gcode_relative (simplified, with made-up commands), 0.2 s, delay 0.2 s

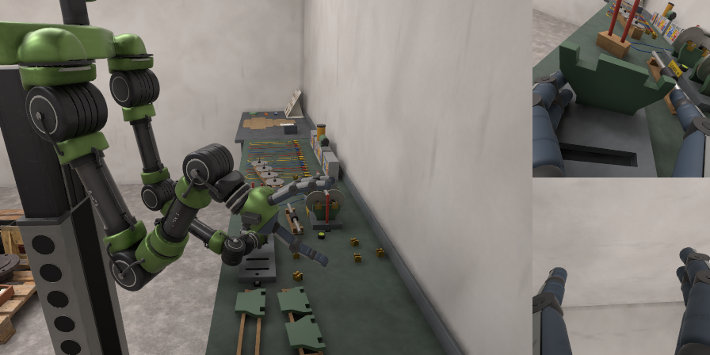R 602 -463 1311, 91 -42 -2, 2 -1 100, 126, tips 0 -75 146, 12 74 147, -12 74 147. L 479 249 922, 8 97 -23, 96 -1 27, 117, tips 0 67 146, 12 -67 147, -12 -66 147. Base. Camera 507 -1017 1600, 0 94 -35, 100 -1 -2

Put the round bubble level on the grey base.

T2 G91 G1 X9.0 Y-15.9 Z15.8 A-2.9 B-0.2 C0.5 S102.2
T2 M100 (thumb) 0.0 -10.9 -0.1
T2 M100 (index) 0.0 11.8 0.0
T2 M100 (middle) 0.0 15.0 1.2
